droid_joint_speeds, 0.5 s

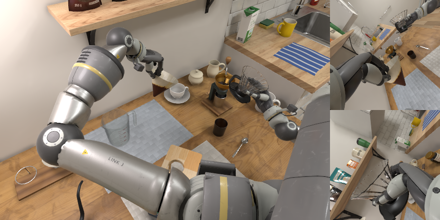R joints 68 37 -70 115 139 34 23, 630 38 359, 26 90 35, 97 -24 -9, 65, tips 12 -3 105, 17 78 106, 3 71 107, -10 71 102, -24 77 91. L joints 150 80 -116 98 -62 66 150, 572 376 407, 11 -4 -99, -70 71 -11, 0, tips 13 -32 104, 20 -42 105, 5 -42 105, -9 -35 47, -18 -35 43. Torso joints 211. Camera -49 266 894, 69 8 -72, 14 -99 2

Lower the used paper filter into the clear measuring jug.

[0.00, 0.00, 0.00, 0.00, 0.00, 0.00, 0.00, 0.38, 0.000, 0.000, 0.000, 0.000, 0.000, 0.000, 0.000, 0.000, 0.000, 0.000, 0.000, 0.000, 0.002, 0.000, -0.002, -0.20, 0.37, -0.01, -0.15, -0.18, -0.16, -0.12, 1.00, 0.000, 0.000, 0.000, 0.000, 0.000, 0.000, 0.000, 0.000, 0.000, 0.000, 0.000, 0.000, 0.000, 0.000, 0.000, 0.000]
